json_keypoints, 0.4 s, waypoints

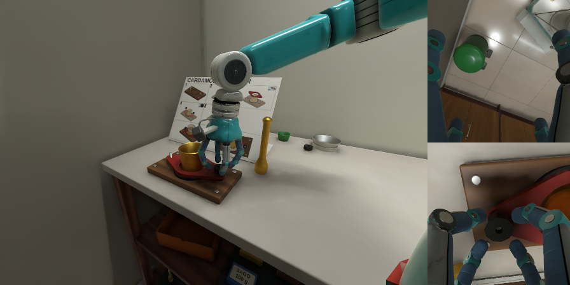R 406 -296 64, 7 3 -100, 86 -51 5, 39, tips 0 -26 123, 27 0 123, 0 26 123, -26 0 123. L 352 319 320, 0 0 -100, 0 -100 0, 126, tips 0 73 123, 73 0 123, 0 -73 123, -73 0 123. Base. Head -40 23. Camera 148 -59 270, 71 -59 -39, -64 -77 0
{"right": {"points": [397.1, -299.5, 184.1, 380.3, -280.8, 63.2, 430.9, -310.8, 65.8], "thumb": [0.0, -26.3, 123.2], "index": [26.8, 0.0, 123.2], "middle": [0.0, 26.0, 122.6], "ring": [-26.0, 0.0, 122.9]}, "left": {"points": [351.9, 318.7, 439.6, 352.3, 246.0, 319.3, 352.3, 392.1, 319.9], "thumb": [0.0, 72.7, 123.1], "index": [72.8, 0.0, 123.1], "middle": [0.0, -72.8, 123.1], "ring": [-72.8, 0.0, 123.1]}, "base": [0.0, 0.0, 0.000], "head": [-0.696, 0.396]}

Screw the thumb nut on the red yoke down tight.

{"right": {"points": [397.6, -299.4, 184.0, 378.8, -306.3, 62.0, 433.9, -285.2, 66.7], "thumb": [0.0, -26.7, 123.3], "index": [27.6, 0.0, 123.2], "middle": [0.0, 26.4, 122.6], "ring": [-25.9, 0.0, 122.7]}, "left": {"points": [351.9, 318.8, 439.5, 352.4, 246.2, 319.3, 352.3, 392.3, 319.8]}}
